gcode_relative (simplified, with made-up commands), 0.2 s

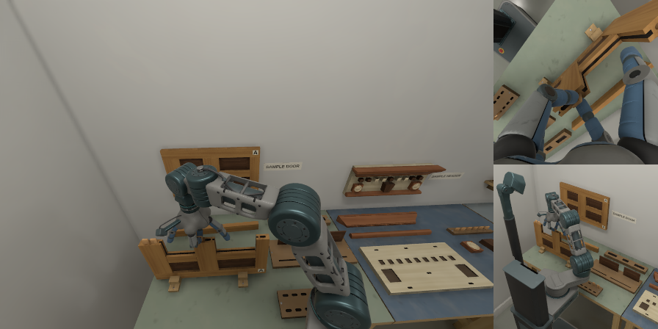R 397 305 265, 3 1 -100, 100 0 3, 0, tips 0 -7 154, 98 0 156, 0 12 156, -98 0 156. Base. Camera 28 156 783, 86 -5 -52, -5 -100 0

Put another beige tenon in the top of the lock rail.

G91 G1 X0.4 Y0.0 Z0.3
M100 (thumb) 0.0 -3.3 4.3
M100 (middle) 0.0 4.2 8.2
